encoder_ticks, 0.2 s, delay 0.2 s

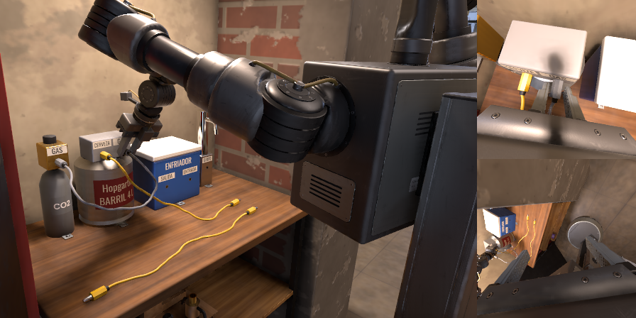R joints 170 -18 91 136 70 62 -167, 252 -356 491, 27 28 -92, -59 -71 -39, 110. L joints 114 29 -123 94 -70 -13 -14, 660 330 223, 46 28 -84, 28 -95 -17, 28. Torso joints 790. Camera -338 617 534, 79 -53 -31, -55 -84 5
3978,1842,3084,3593,2848,2755,152,110,3340,2375,643,3112,1257,1896,1890,28,790

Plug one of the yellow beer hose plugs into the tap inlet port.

3978,1842,3082,3593,2847,2756,150,110,3355,2375,649,3133,1237,1907,1906,42,790
